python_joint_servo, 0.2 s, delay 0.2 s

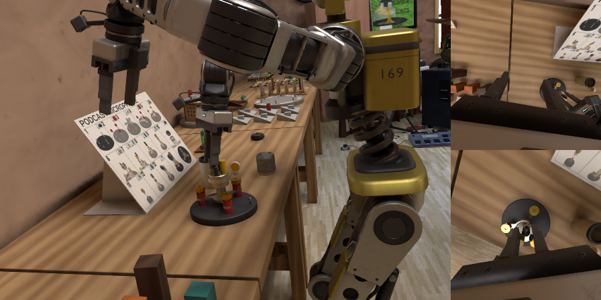R joints 100 -1 -100 100 -93 72 -118, 349 111 959, 16 13 -98, 65 -76 0, 25. L joints 126 68 -100 106 -80 91 -150, 446 320 1148, 33 -5 -94, -14 -99 0, 67. Torso joints 420. Base. Camera 29 1023 1256, 28 -92 -28, -96 -26 -13
right.servo_j([1.738, -0.014, -1.750, 1.754, -1.625, 1.261, -2.063])
right.gripper.move(0.025)
left.servo_j([2.200, 1.186, -1.752, 1.852, -1.404, 1.595, -2.612])
left.gripper.move(0.067)
torso.move(0.420)
base.move(0.000, 0.000, 0.000)

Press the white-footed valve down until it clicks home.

right.servo_j([1.753, -0.010, -1.730, 1.753, -1.602, 1.278, -2.071])
left.servo_j([2.200, 1.186, -1.752, 1.853, -1.404, 1.595, -2.612])
